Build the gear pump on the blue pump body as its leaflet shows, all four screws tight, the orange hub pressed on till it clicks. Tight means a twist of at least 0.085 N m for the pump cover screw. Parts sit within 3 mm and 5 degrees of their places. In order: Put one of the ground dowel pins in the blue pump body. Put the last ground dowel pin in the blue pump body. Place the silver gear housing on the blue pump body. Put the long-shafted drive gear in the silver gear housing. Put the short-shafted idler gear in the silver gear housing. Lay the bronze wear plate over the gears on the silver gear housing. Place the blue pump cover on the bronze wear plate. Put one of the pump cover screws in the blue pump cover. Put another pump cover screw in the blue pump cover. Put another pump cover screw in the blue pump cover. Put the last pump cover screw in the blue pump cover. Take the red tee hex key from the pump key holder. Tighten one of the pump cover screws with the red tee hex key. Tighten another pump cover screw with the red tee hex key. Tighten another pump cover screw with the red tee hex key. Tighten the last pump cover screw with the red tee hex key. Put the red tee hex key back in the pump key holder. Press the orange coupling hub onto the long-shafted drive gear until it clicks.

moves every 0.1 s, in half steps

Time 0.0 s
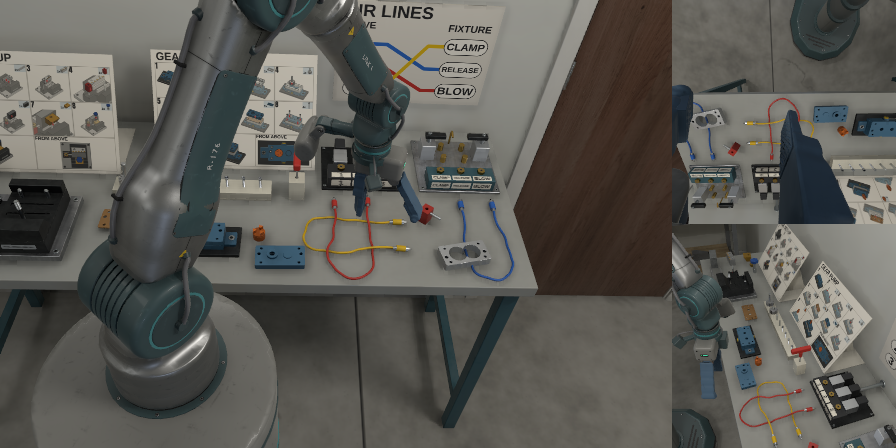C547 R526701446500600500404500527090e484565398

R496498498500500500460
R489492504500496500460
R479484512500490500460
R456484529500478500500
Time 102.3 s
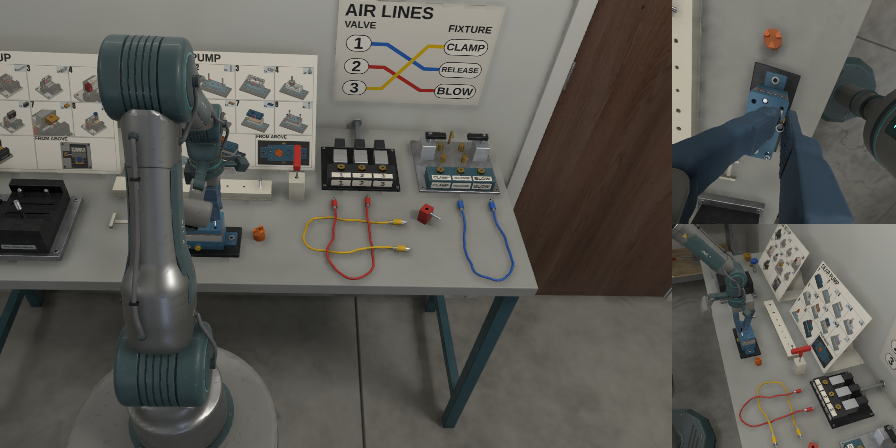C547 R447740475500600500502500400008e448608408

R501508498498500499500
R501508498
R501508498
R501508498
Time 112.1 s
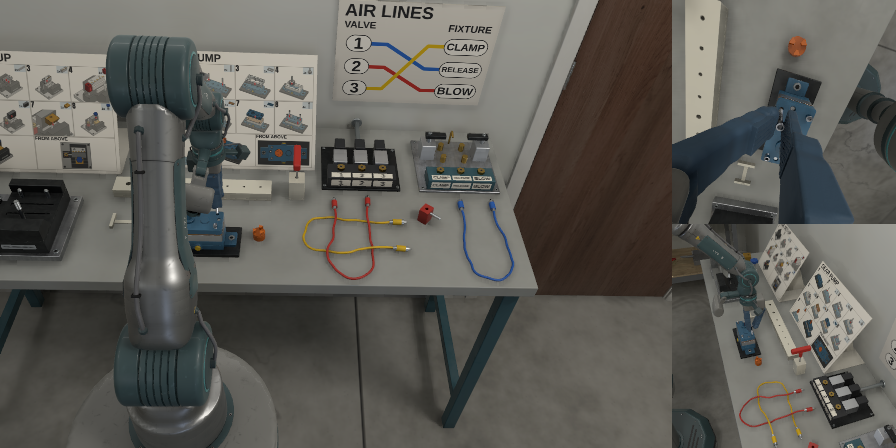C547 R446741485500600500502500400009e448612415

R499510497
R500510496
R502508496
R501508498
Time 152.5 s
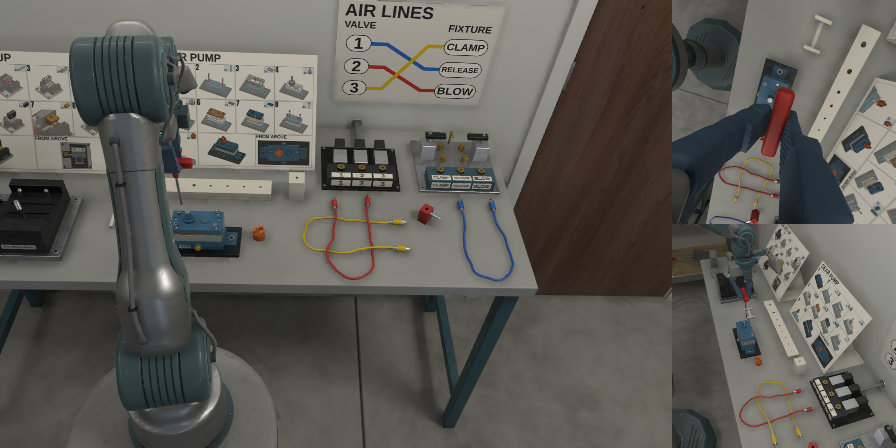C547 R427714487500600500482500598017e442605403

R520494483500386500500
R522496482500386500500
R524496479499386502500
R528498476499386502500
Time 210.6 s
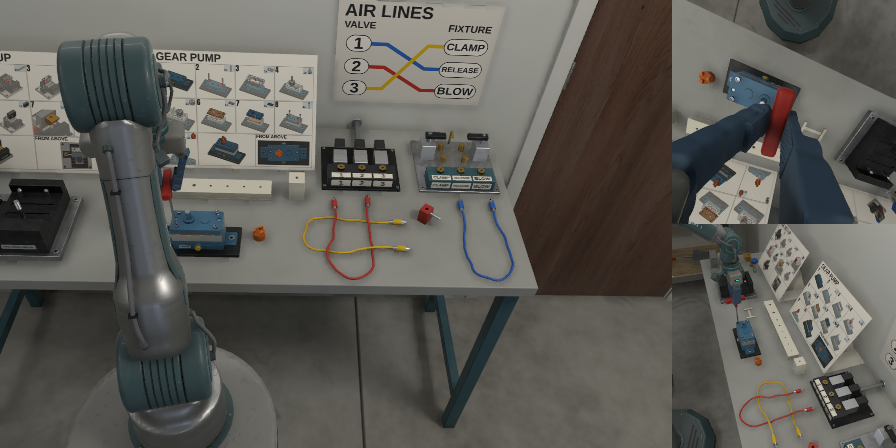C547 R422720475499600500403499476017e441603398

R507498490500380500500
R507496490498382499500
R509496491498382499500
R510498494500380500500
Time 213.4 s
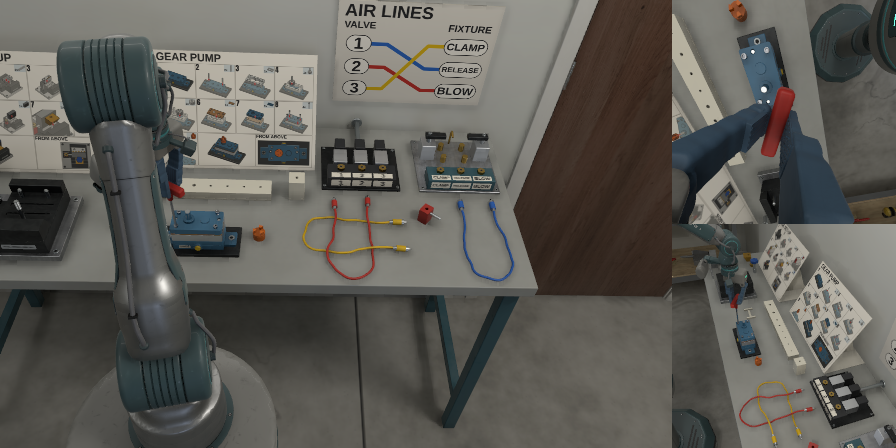C547 R423722473500600499451500413017e440603398

R496498503500614500500
R498498504502614501500
R500498504500614500500
R502498505500614500500
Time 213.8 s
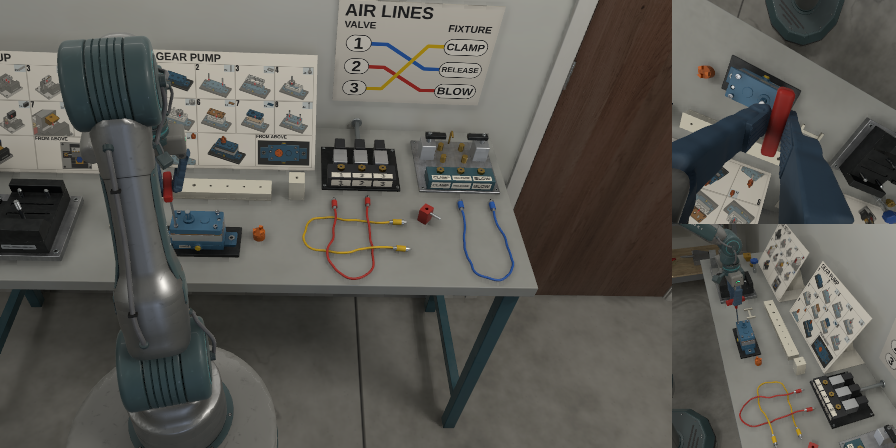C547 R422722475500600500401499490017e440603399

R502498505500614500500
R504498504501614498500
R506498505501616498500
R507498504501616498500
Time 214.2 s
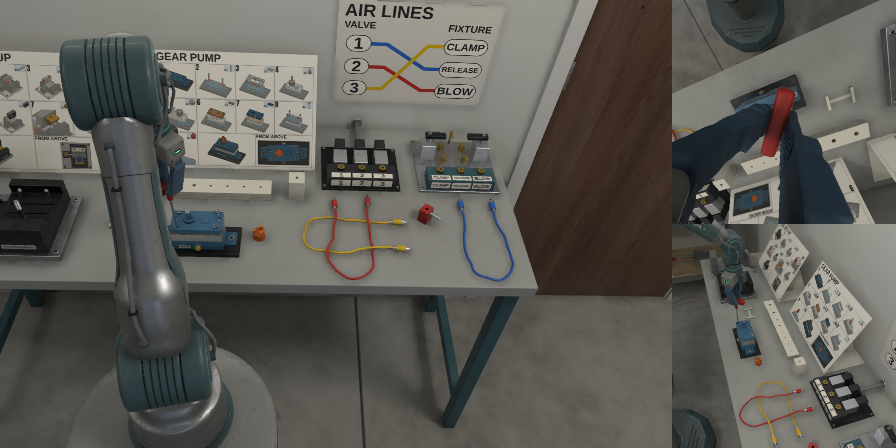C547 R423722477499600500427500568017e440604400

R508498502501614498500
R509498500501614498500
R510498498500614500500
R511498496500614500500
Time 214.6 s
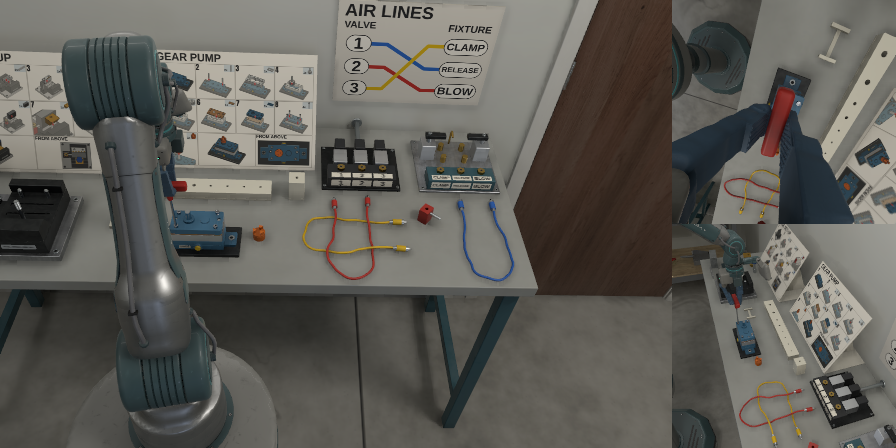C547 R425722478500600500503500600017e441604400

R510498494500614500500
R508498493499610497500
R508498493499590497500
R505498494498566499500
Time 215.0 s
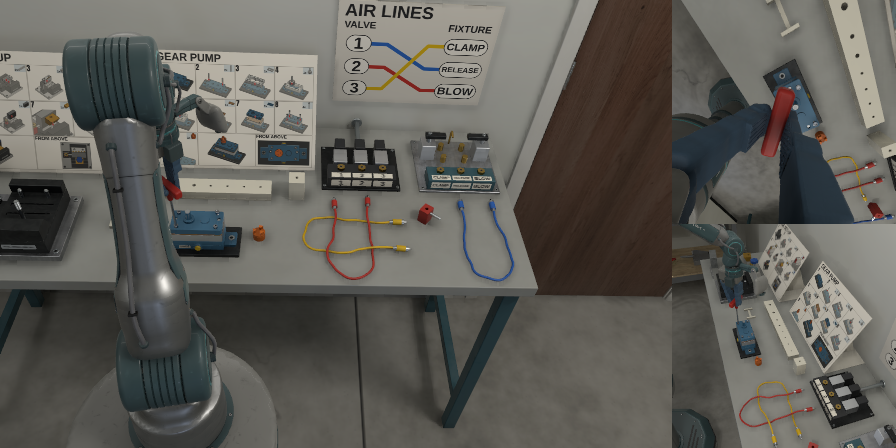C547 R426722477500600501572499569017e441604399

R504498496498536499500
R502498496498514499500
hold
hold
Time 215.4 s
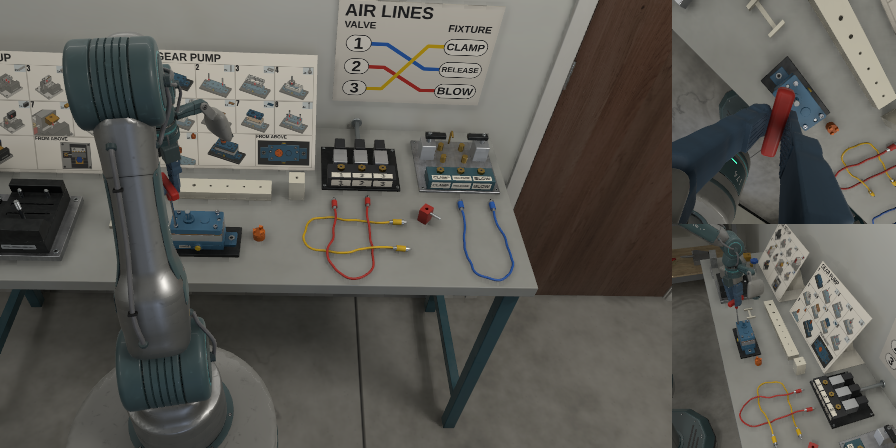C547 R426722477500600500582500557017e441604399

R502490496500492500500
R501484498500482500500
R501478498500466500500
R500480500500448500500
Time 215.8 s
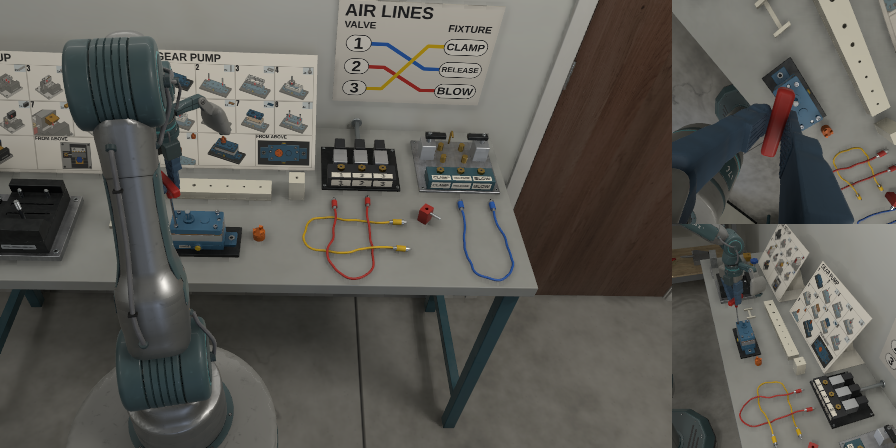C547 R426719477500600500574500567017e442603398

R500480504500422500500
R501476507500402500500
R504474506499392502500
R506476505499390502500
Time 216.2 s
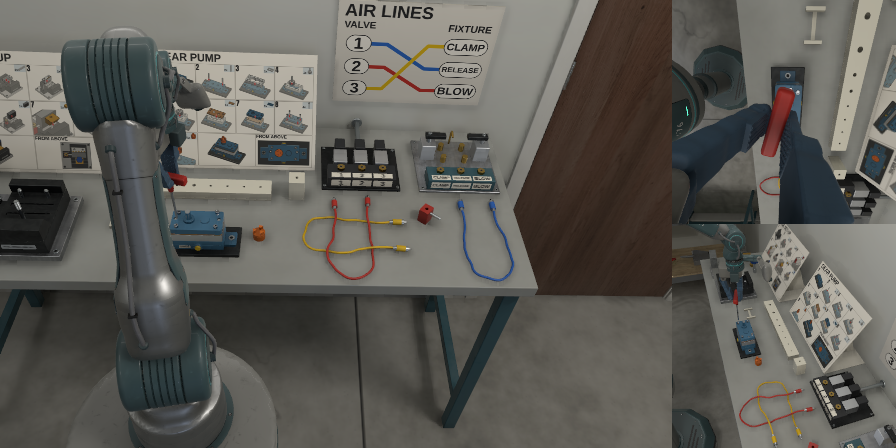C547 R426715478500600500515500599017e442603398

R513484506501388503500
R516490508502388501500
R519494507502388501500
R521496506500388500500
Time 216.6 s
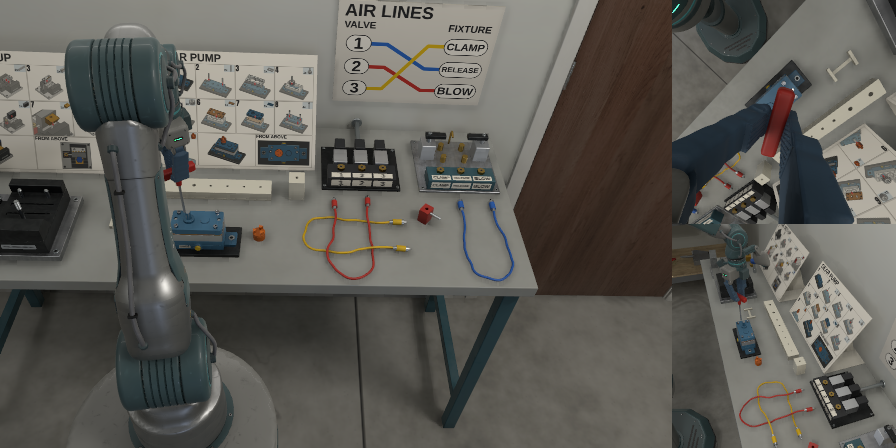C547 R429713480500600501437499578017e443603398

R525498504500388500500
R527498505500388500500
R530496504500388500500
R531496505498388499500
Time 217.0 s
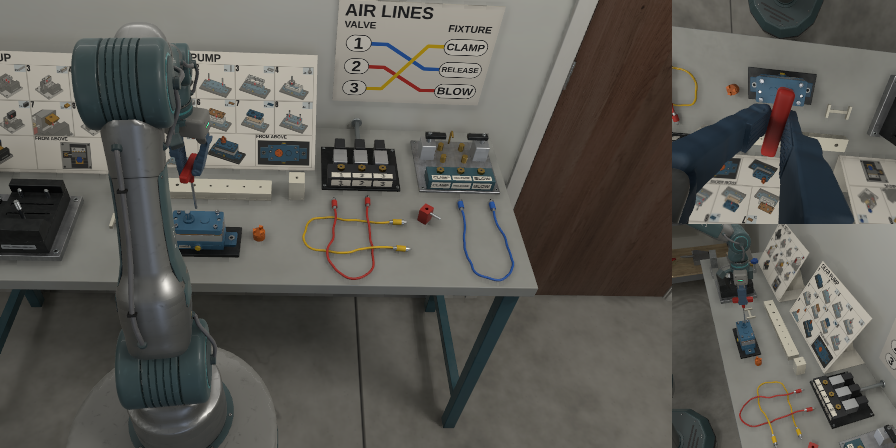C547 R435713482499600500400499506017e445603399

R531498505498388499500
R531498505500388500500
R530498502500388500500
R530500502500388500500
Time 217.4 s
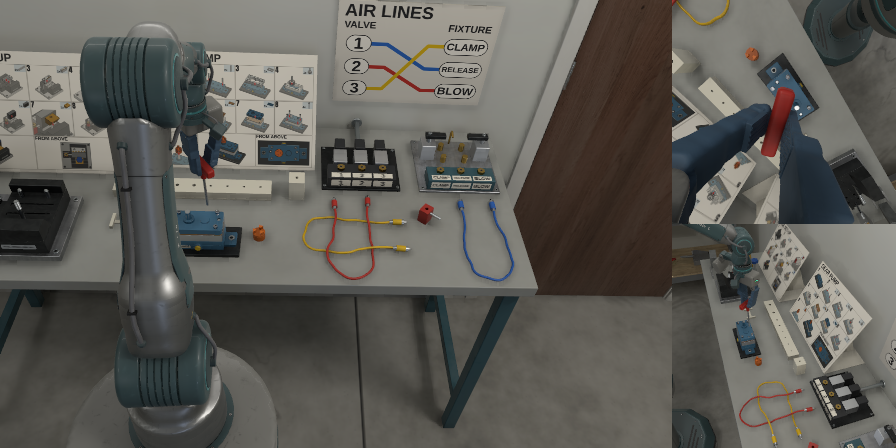C547 R441713483500600500429500430017e447603400

R528508503498388499500
R526514502498388499500
R520518501500388500500
R516518499500392500500
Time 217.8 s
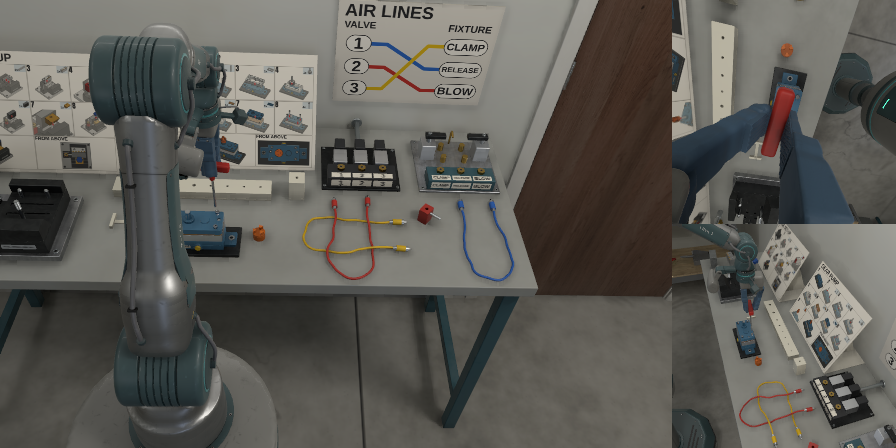C547 R446716484500600499493499400017e448604402

R512512499500410500500
R507508499500436500500
R503502499503466499500
R501500498503488499500
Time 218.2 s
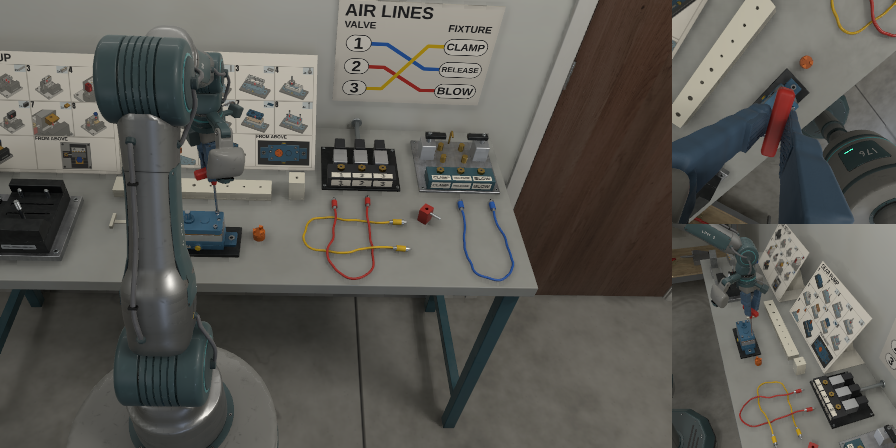C547 R448719484501600499551499414017e449605403

hold
hold
R501500498499498502500
R501502498
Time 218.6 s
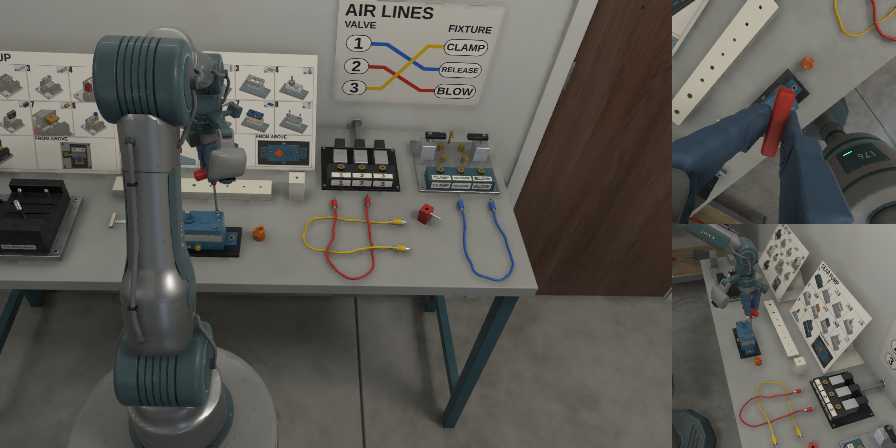C547 R448719484500600499553499415017e449605404

R501504498
R501504498
hold
hold
hold
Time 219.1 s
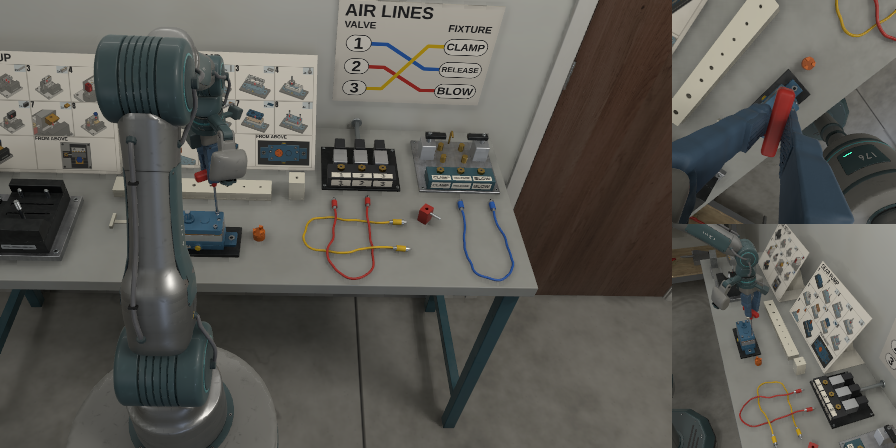C547 R448720485500600499553499415017e449605404

R498498495500524500500
R496498496500552500500
R494498495500580500500
R493498496499600502500
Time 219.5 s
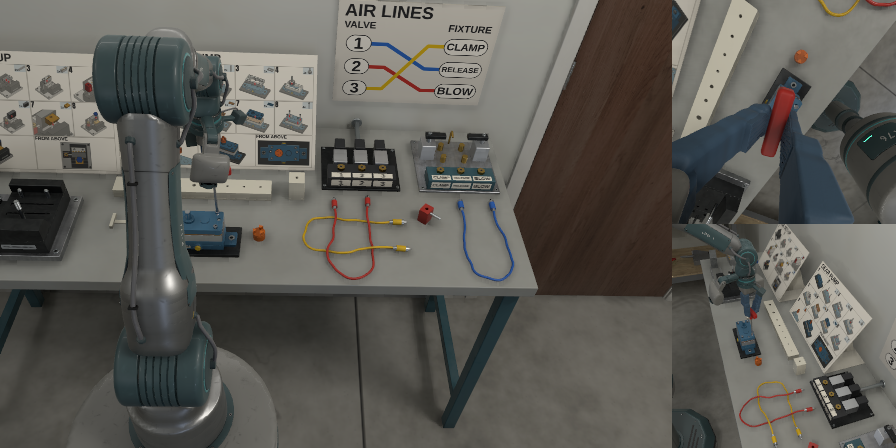C547 R447721484501600500520499402017e448605404

R492498498499610502500
R494498499499612502500
R493498501501612503500
R494498504502612501500
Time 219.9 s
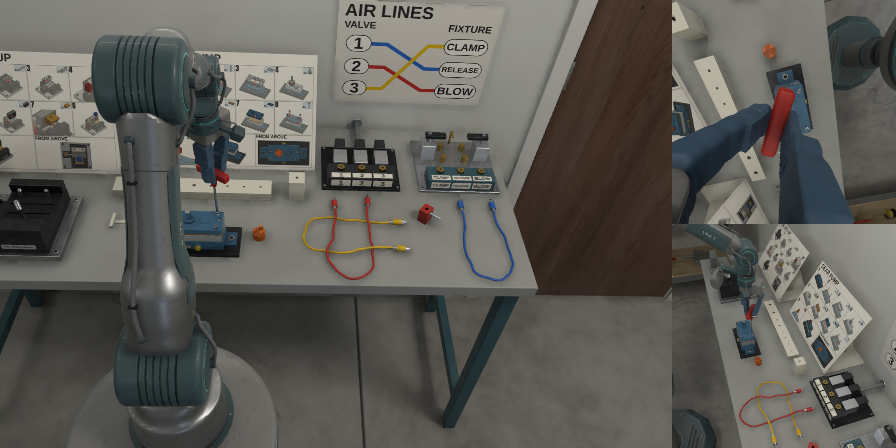C547 R445721485500600499442499419017e448605404

R494498504500614500500
R495498506500614500500
R499498506502614501500
R502498505502612501500
